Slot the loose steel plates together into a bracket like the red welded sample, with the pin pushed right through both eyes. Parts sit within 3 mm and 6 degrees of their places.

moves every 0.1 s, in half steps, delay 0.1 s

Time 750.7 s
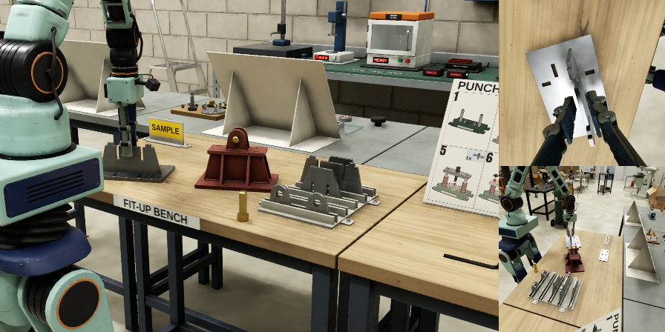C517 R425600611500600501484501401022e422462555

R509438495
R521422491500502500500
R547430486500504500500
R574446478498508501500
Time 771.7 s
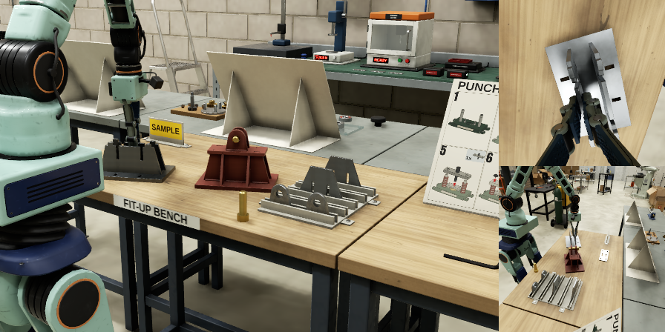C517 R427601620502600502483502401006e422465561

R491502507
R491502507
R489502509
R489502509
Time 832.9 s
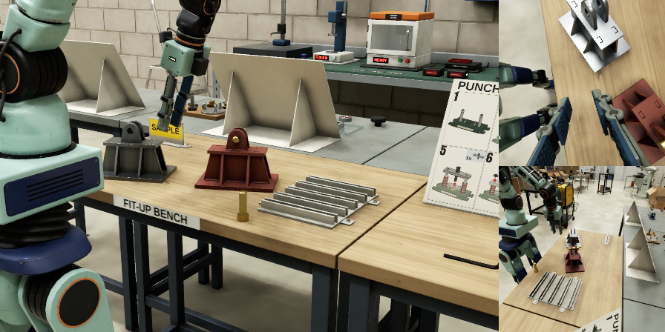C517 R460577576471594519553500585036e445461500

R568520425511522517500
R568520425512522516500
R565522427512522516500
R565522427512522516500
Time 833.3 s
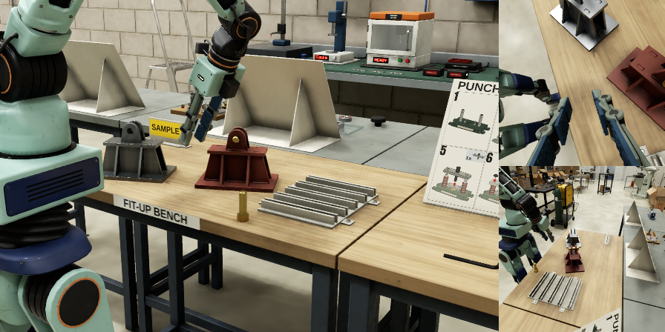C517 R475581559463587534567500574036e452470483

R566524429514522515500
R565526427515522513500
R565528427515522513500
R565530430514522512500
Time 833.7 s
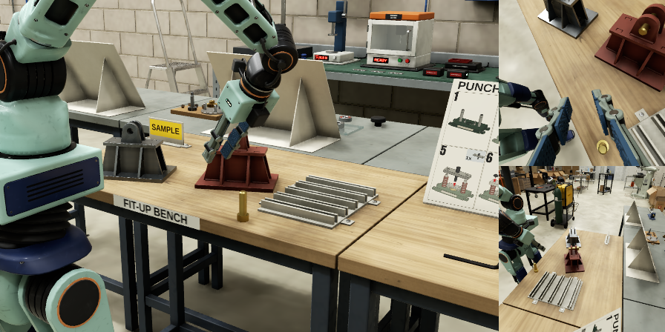C517 R489586544461577550578500562036e456483468

R563538431516522511500
R557542436515518509500
R542544453511514507500
R528542474506510505500
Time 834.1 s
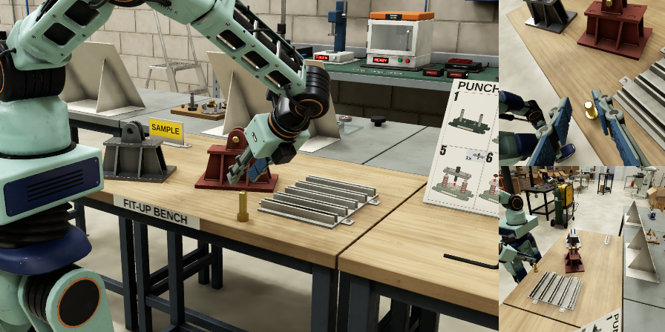C517 R502595530463568563586500551036e460499458

R511526489
R503508498
hold
hold
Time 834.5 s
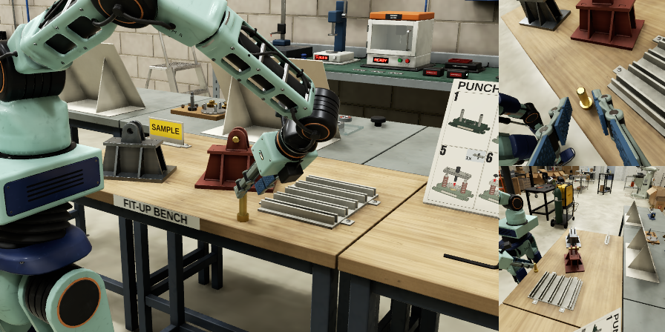C517 R503598529463567565587500549036e461502456

R498514504
R496528511
R492538516
R489538519
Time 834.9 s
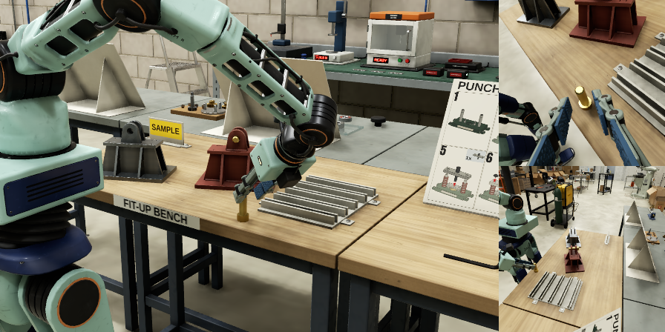C517 R502603531463567565587500549036e463505457

R487532520
R489524519
R494514512
hold
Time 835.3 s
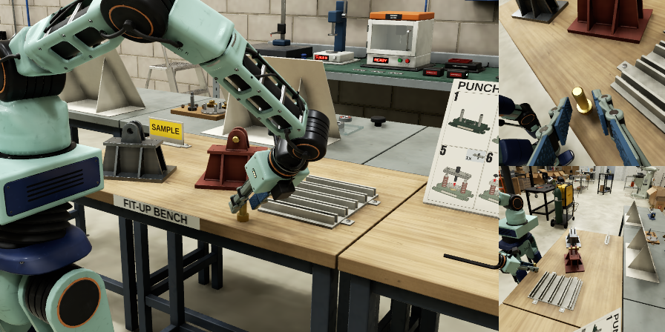C517 R500609534463567565587500549036e465508457

hold
hold
R500500500502500499464
hold
hold
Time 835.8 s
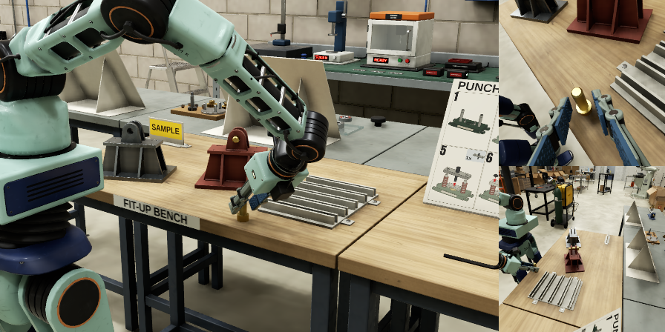C517 R500609534464567565587499549027e465508457

hold
hold
hold
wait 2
R500480500497500500500
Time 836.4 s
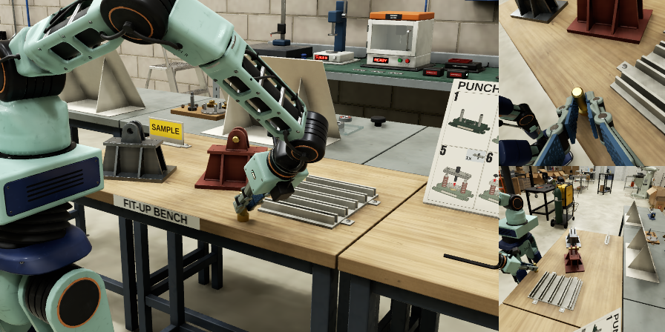C517 R500609534464567565587499549015e465508457

R497458502496500498500
R491446512487496493500
R486446518476494486500
R484458525469492483500
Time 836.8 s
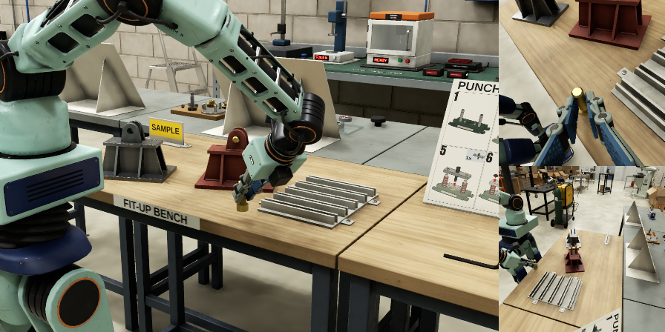C517 R499600536466573559587499550015e461493462

R482472526469492483500
R482482526471492482500
R481486525473492481500
R481490525470492480500
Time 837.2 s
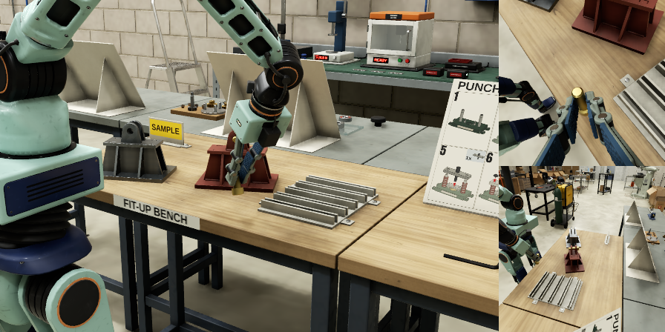C517 R495595542475589539583500555015e456476478

R482492526470492480500
R482494526471492479500
R481496525471492479500
R480498526470492478500
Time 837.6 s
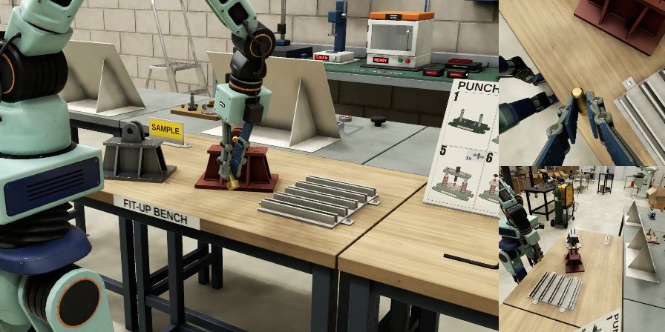C517 R491593547488598516580500560015e449464497

R482500526470492478500
R482500526471492479500e476480577
R482500526473492478500e481488573
R482502526472492476500e482494572
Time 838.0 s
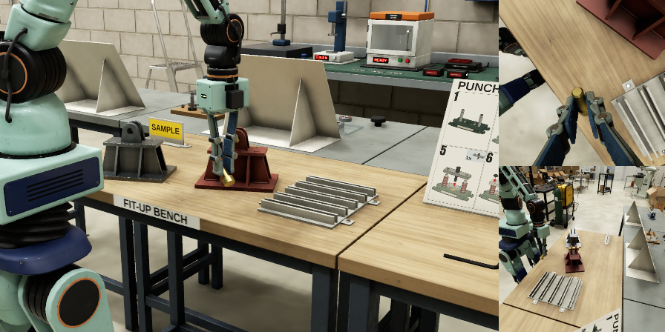C517 R487594553505600494576500565015e444459515

R481504527472492476500e489500571
R481506527473492475500e498508572
R481508525473492475500e505514572
R481512525473492475500e512524577
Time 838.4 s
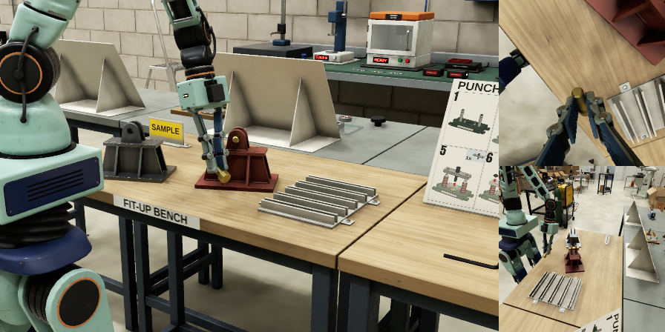C517 R483595559524594475572500569015e443460531

R482516526475492474500e515534582
R484520528476492473500
R482528529476492473500
R482544526476492476500
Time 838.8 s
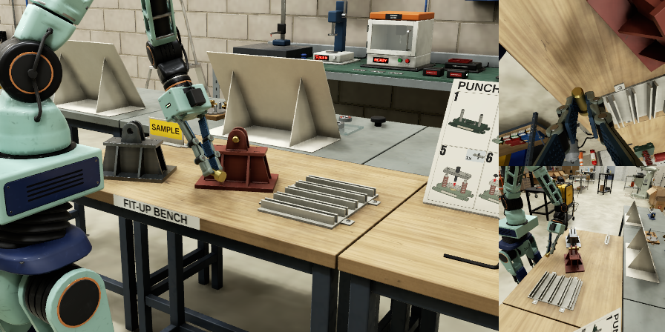C517 R479599565544581460568500573015e446469551

R484558522480494477500
R490558513489496486500
R495546504495498494500
R499524498
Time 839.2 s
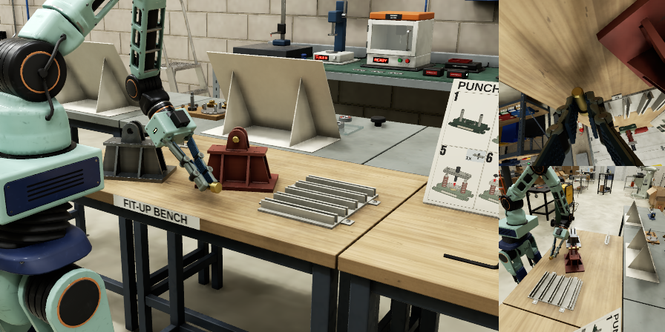C517 R476611569556568452565500576015e449484569

hold
hold
hold
hold
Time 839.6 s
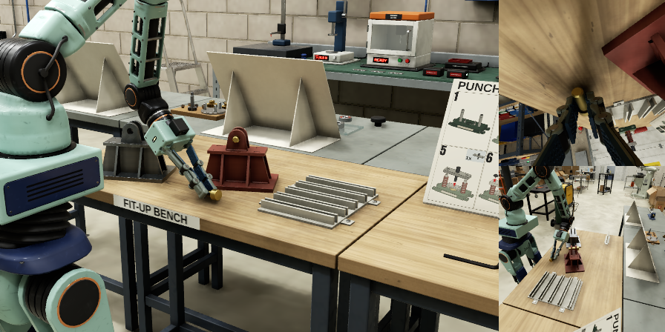C517 R476612569556568452565500576015e449485569

R500502500
R500504500
R500506500
R500504500
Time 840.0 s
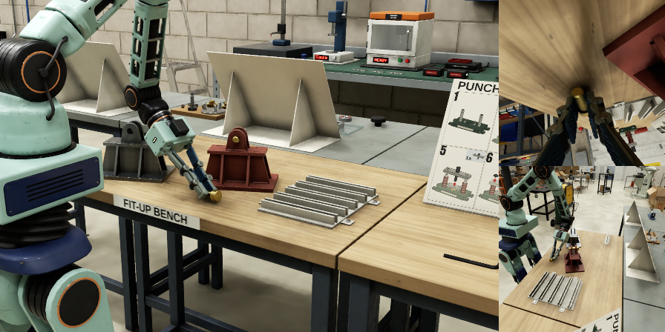C517 R476613569556568452565500576015e449486569

R500504500
R500506500
R500506500
R500500500
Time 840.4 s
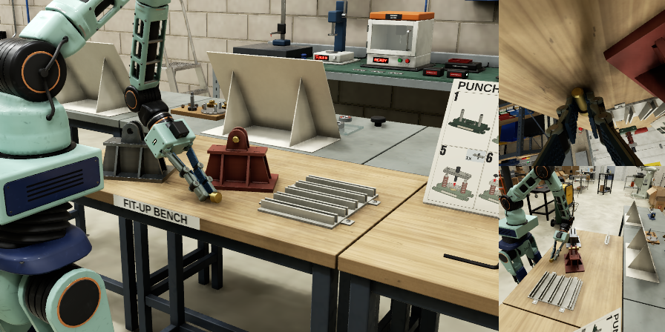C517 R476614569556568452565500576015e449486570

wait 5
R500500500500500500523
hold
hold
hold
